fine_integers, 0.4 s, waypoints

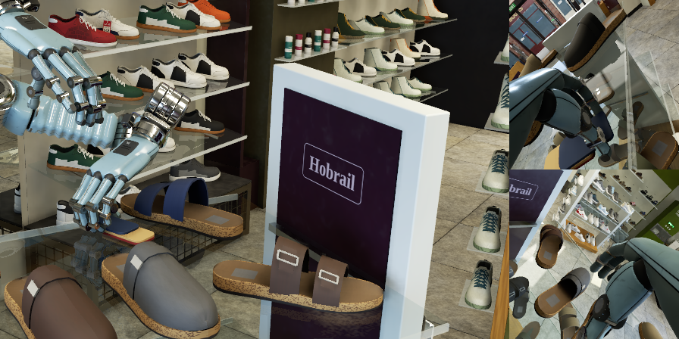R 505 -25 1388, 0 0 -100, 100 0 0, 108, tips 16 23 126, 25 155 127, 7 155 127, -11 156 122, -28 156 103. L 452 108 1147, 0 1 -100, 0 100 1, 48, tips 16 -56 128, 25 -120 128, 6 -120 128, -11 -119 123, -28 -121 106. Camera 1387 -826 1692, -52 79 -32, 83 56 5
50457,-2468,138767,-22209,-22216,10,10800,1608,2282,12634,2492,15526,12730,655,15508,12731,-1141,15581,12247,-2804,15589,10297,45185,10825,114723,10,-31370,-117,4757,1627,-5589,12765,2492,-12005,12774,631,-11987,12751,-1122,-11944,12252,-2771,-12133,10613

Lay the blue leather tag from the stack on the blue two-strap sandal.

50460,-2447,138767,-22211,-22216,4,10800,1608,2282,12635,2493,15526,12730,655,15507,12731,-1141,15580,12247,-2804,15589,10297,45186,10831,114717,221,-31353,-155,3281,1643,-6331,12764,2403,-11754,12688,632,-11908,12732,-1122,-11843,12252,-2768,-11970,10604
